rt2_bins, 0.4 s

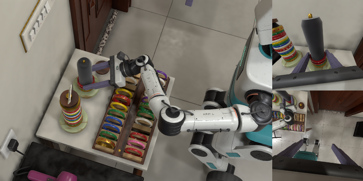R 408 -109 397, 0 0 -100, 0 -100 0, 128. L 714 229 71, 83 34 -44, 38 -92 0, 70. Base. Camera 337 941 1531, 10 -45 -89, -94 -33 6

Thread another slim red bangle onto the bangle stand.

0 128 128 128 128 128 128 0 128 128 126 128 128 128 82 128 128 128
